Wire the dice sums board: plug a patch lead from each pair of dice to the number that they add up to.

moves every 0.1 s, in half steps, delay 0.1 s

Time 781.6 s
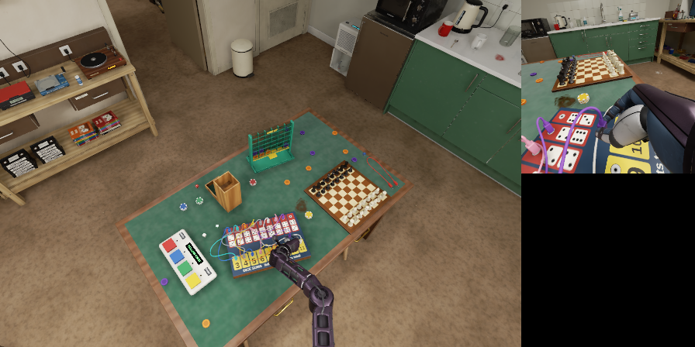C554 R535841398488569571599500516002t513529604i513550605m505538555r491536549l482534544e555790313

R516526483
hold
hold
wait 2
R501502498499500498500
R501506498
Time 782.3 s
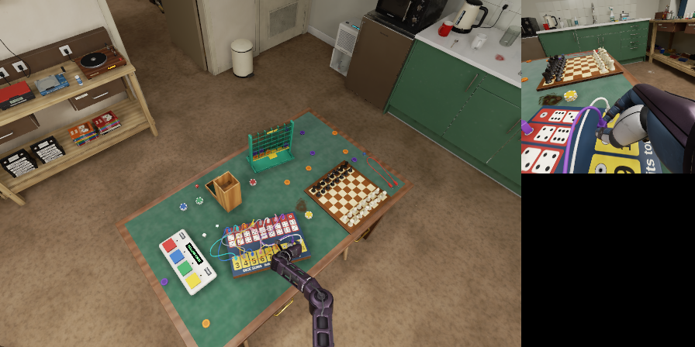C554 R539847395493570571599499511002t513529604i513550605m505538555r491536549l482534544e555792312

R501508496499500498500e493498504
R499508496
R499506498
R499508498
hold
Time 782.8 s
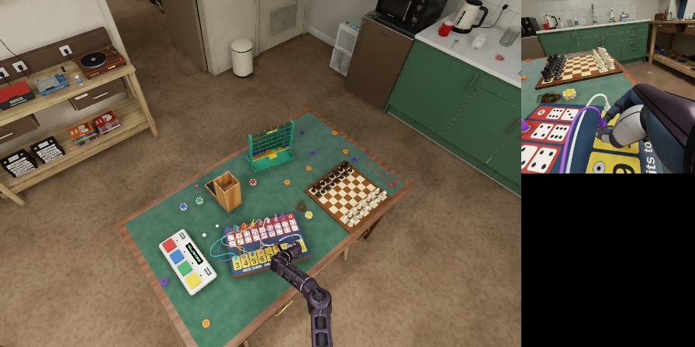C554 R539849395494570571599498511002t513529604i513550605m505538555r491536549l482534544e554792312

hold
Rt499507497i501494498
Rt499509497i501492498l500501500
Rt499510497i501491497m500500499r500500499l500501499
R501504498t501516494i503484494
